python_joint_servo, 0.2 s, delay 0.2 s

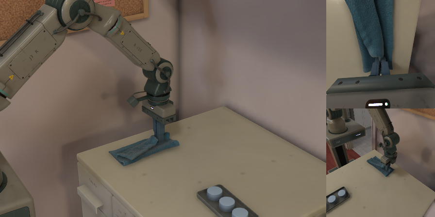R joints -7 48 0 89 0 43 2, 630 67 22, 0 0 -100, -8 100 0, 4. Torso joints 553. Camera -118 -1184 836, 47 77 -44, 85 -53 -1
arm.servo_j([-0.119, 0.844, -0.003, 1.553, 0.006, 0.744, 0.030])
arm.gripper.move(0.004)
torso.move(0.553)

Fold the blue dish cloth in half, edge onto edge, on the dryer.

arm.servo_j([-0.147, 0.842, -0.005, 1.559, 0.007, 0.741, 0.056])
arm.gripper.move(0.019)
